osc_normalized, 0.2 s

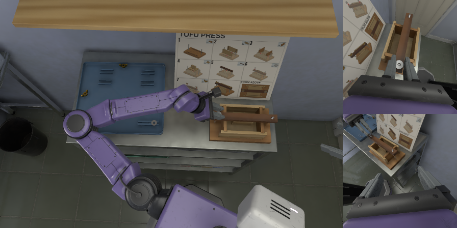R 506 -238 208, 22 73 -64, 96 -29 0, 94. L 446 137 138, 33 -63 -70, -88 -47 0, 23. Base. Camera 64 145 1048, 31 16 -94, 44 -90 -1

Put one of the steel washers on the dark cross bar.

[0.000, 0.000, 0.000, 0.000, 0.000, 0.000, -1.00, 0.000, -0.001, -0.014, 0.000, 0.000, 0.000, 1.00, 0.000, 0.000, 0.000]
